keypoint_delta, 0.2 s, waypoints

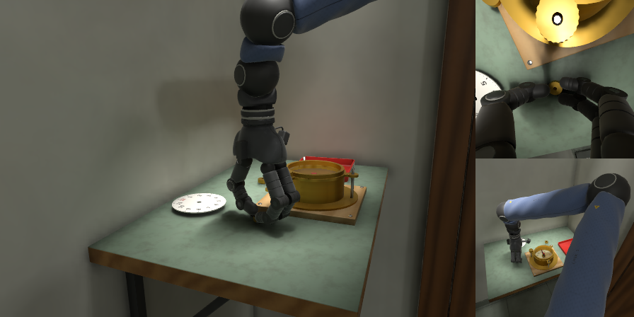R 34 267 631, 0 100 1, 67 0 -74, 14, tips 0 -20 159, 15 17 161, -15 17 161. Base. Camera 279, -1 23 97, 100 3 0

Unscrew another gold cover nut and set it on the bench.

R501501500502500497496500504 B500500500
